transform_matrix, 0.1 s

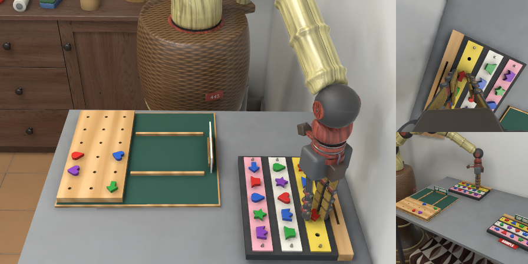R 799 -11 46, 2 0 -100, 8 -100 0, 24. Base. Camera 1393 -511 871, -72 28 -64, 35 94 1
matrix: 0.996 0.083 0.016 0.799 0.083 -0.997 -0.003 -0.011 0.015 0.004 -1.000 0.046; gripper: 0.024
base: 0.000 0.000 0.000

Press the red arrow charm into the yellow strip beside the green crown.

matrix: 0.997 0.083 -0.003 0.796 0.083 -0.997 -0.005 -0.011 -0.003 0.004 -1.000 0.031; gripper: 0.014
